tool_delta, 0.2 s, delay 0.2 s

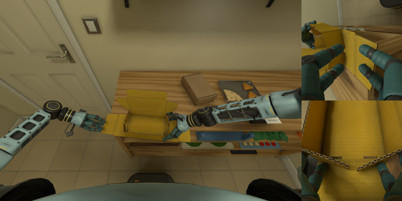R 89 611 259, -71 70 7, 10 0 99, 112, tips 19 -72 128, 19 76 125, -19 53 134, -19 -54 134. L -265 586 255, 82 56 -10, -56 83 7, 23, tips 18 19 131, 19 -20 131, -19 -20 131, -19 20 131. Base. Head 0 54. Camera 1502, 0 81 58, 100 0 0

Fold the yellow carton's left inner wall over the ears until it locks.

R497500507500499500500t500513505i500480508m500499500r500500500 L463475558484497498490t500496500i500505500m500505500r500495500 B500500500
